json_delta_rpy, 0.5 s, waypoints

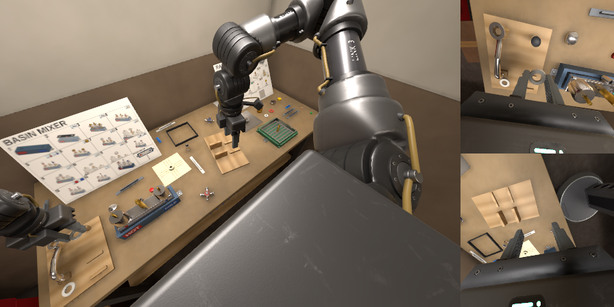R 399 -300 233, 0 0 -100, -96 27 0, 57. L 492 259 116, 0 0 -100, -5 -100 0, 32. Base. Camera 107 -48 642, 47 -40 -79, -65 -76 0

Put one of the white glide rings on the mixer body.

{"right": {"position": {"x": 0.5, "y": -0.3, "z": -0.2}}, "left": {"position": {"x": -30.0, "y": -185.6, "z": 66.4}, "rotation": {"roll": 0.0, "pitch": 0.1, "yaw": -12.6}, "grip": 0.20}}
